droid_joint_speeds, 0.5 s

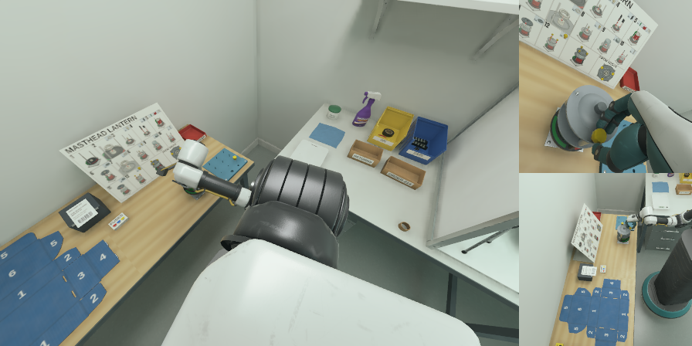R joints 1 22 116 0 -86 37, 424 -370 974, -1 -1 -100, 85 -53 0, 21, tips 16 28 124, 24 63 125, 5 64 125, -10 43 56, -22 41 51. Torso joints 460. Base. Head -69 54. Camera 17 -72 1553, 22 -55 -81, -93 -37 0

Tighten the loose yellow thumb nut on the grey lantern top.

[-0.11, 0.84, -0.13, 1.73, 0.65, -1.50, 0.78, 0.000, 0.000, 0.000, 0.000, 0.002, 0.000, 0.000, 0.002, 0.000, 0.001, -0.003, 0.003, -0.001, -0.002, 0.002, 0.000, 0.000, 0.000, 0.000, 0.00, 0.00]
